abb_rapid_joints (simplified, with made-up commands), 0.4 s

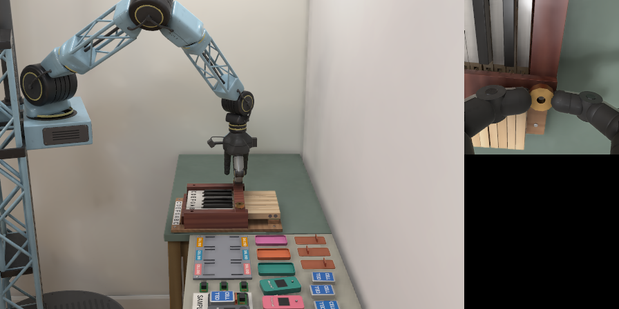R joints 52 54 44 111 -59 41 -46, 643 -190 82, 0 -1 -100, 26 97 -1, 18, tips 0 -22 157, 30 101 174, 0 19 159, -30 95 175. Torso joints 581. Camera 5 -2009 833, 30 90 -32, 95 -32 0
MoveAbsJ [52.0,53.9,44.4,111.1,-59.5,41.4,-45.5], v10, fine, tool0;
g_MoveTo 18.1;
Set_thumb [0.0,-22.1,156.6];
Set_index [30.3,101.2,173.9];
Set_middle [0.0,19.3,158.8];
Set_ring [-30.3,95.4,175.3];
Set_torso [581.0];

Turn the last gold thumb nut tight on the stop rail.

MoveAbsJ [51.2,53.4,43.4,111.1,-58.4,40.7,-41.4], v10, fine, tool0;
g_MoveTo 3.3;
Set_thumb [0.0,-6.0,147.9];
Set_index [30.3,101.5,173.7];
Set_middle [0.0,-6.8,142.7];
Set_ring [-30.3,95.0,175.5];
